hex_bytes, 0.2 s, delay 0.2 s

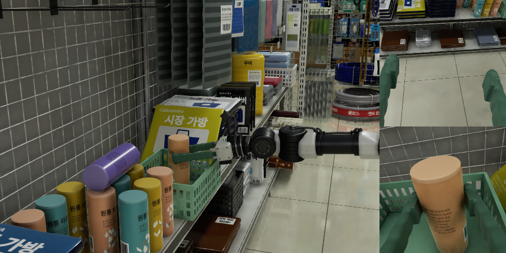R -32 456 1326, -95 20 22, 23 1 97, 59. L 574 45 242, -77 53 36, 49 12 86, 124. Camera 571, 0 27 96, 100 1 0

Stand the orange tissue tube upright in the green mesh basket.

7FF8008007FB80D7FF602800800800800800800000
